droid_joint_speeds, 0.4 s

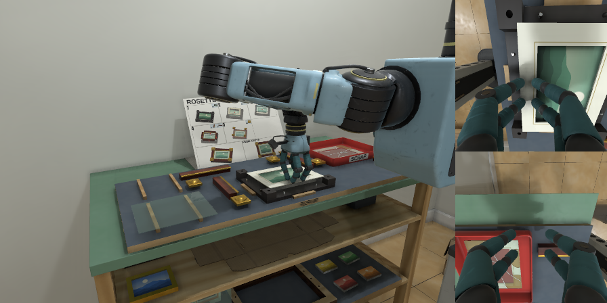R joints 117 71 -122 104 -83 81 30, 454 -360 109, 0 0 -100, -100 0 0, 44, tips 19 -30 131, 19 30 131, -19 30 131, -19 -30 131. L joints 104 48 -115 126 92 -74 -106, 362 149 65, -4 0 -100, 100 -1 -4, 9, tips 19 8 131, 19 -17 131, -19 -17 131, -19 8 131. Torso joints 687. Base. Camera -311 668 416, 87 -38 -31, -41 -91 -2

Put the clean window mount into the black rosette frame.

[0.00, 0.00, 0.00, 0.00, 0.00, 0.00, 0.00, 0.61, 0.000, 0.000, 0.000, 0.000, 0.000, 0.000, 0.000, 0.000, 0.000, 0.000, 0.000, 0.000, -0.01, -0.01, 0.00, -0.03, 0.00, 0.00, -0.02, 1.00, 0.000, 0.000, 0.000, 0.000, 0.000, 0.000, 0.000, 0.000, 0.000, 0.000, 0.000, 0.000, 0.000, 0.000, 0.000, 0.000]
